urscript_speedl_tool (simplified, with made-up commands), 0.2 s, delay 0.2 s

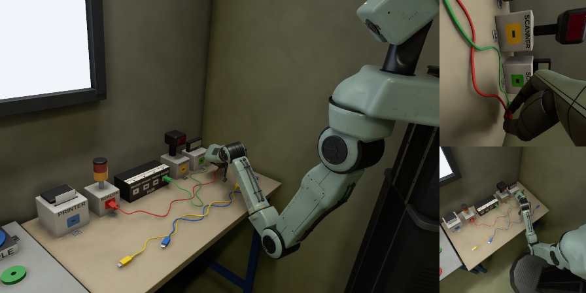R 65 623 1234, 34 66 67, -86 -7 51, 4, tips 18 38 149, 21 70 150, 8 53 76, -14 51 68. Base. Camera 666, 4 40 92, 99 -10 0

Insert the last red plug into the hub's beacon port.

speedl(in_tool([0.095, 0.046, -0.151, -0.48, 0.07, -0.44]), a=5)
rq_move(255)
set_thumb([0.001, 0.010, -0.005])
set_index([0.001, -0.010, -0.005])
set_middle([0.000, 0.000, 0.000])
set_ring([0.000, 0.000, 0.000])
set_base([0.000, 0.000, 0.00])
